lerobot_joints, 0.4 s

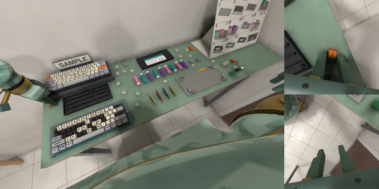R joints 53 142 -74 120 -81 66 -88, 176 -584 128, 0 -1 -100, 71 -70 1, 30. L joints -53 140 40 97 125 -65 21, 535 285 18, 0 0 -100, 64 77 0, 23. Torso joints 224. Base. Head -24 60. Camera 178 -27 440, 46 -20 -87, -40 -92 0
{"right_j1.pos": 52.9, "right_j2.pos": 142.4, "right_j3.pos": -74.2, "right_j4.pos": 120.4, "right_j5.pos": -81.3, "right_j6.pos": 66.1, "right_j7.pos": -87.6, "right_grip.pos": 27, "left_j1.pos": -52.6, "left_j2.pos": 139.6, "left_j3.pos": 39.5, "left_j4.pos": 97.2, "left_j5.pos": 124.7, "left_j6.pos": -64.8, "left_j7.pos": 21.0, "left_grip.pos": 21, "t1.pos": 224.1, "forward.pos": 0.0, "left.pos": 0.0, "turn_left.pos": 0.0, "pan.pos": -23.7, "tilt.pos": 60.1}

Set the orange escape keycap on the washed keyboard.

{"right_j1.pos": 52.9, "right_j2.pos": 142.4, "right_j3.pos": -74.2, "right_j4.pos": 120.4, "right_j5.pos": -81.3, "right_j6.pos": 66.1, "right_j7.pos": -87.6, "right_grip.pos": 27, "left_j1.pos": -53.1, "left_j2.pos": 139.7, "left_j3.pos": 39.4, "left_j4.pos": 97.1, "left_j5.pos": 124.1, "left_j6.pos": -64.0, "left_j7.pos": 21.0, "left_grip.pos": 21, "t1.pos": 224.1, "forward.pos": 0.0, "left.pos": 0.0, "turn_left.pos": 0.0, "pan.pos": -23.7, "tilt.pos": 60.1}
